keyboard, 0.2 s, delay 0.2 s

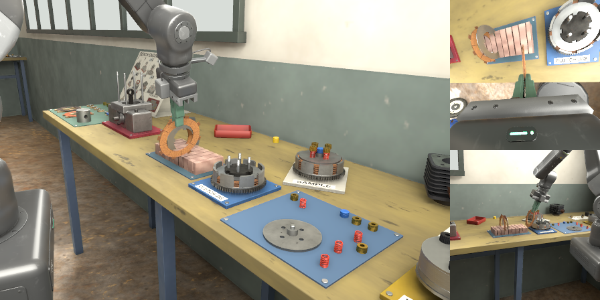R -111 202 848, -2 94 34, 56 29 -77, 2. Base. Camera 360, 0 31 95, 100 -2 0

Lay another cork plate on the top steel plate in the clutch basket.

> d21 f6 s10 i6 e1 j5 x2
